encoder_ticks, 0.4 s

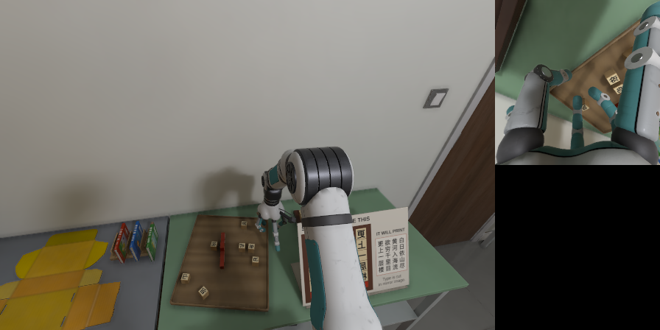R joints 5 42 94 0 43 -76, 636 -50 100, 1 0 -100, 32 95 0, 40, tips 0 -28 147, 111 -36 131, 16 22 146, -16 22 146, -112 -37 129. Torso joints 693. Base. Camera 29 169 876, 80 -16 -58, -20 -98 0
2105,2527,3116,2046,2542,1183,40,0,-28,147,111,-36,131,16,22,146,-16,22,146,-112,-37,129,693,0,0,2048

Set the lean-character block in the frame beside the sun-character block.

2024,2524,3180,2050,2485,1293,40,0,-28,147,113,-37,129,16,22,146,-17,22,147,-112,-37,130,693,0,0,2048
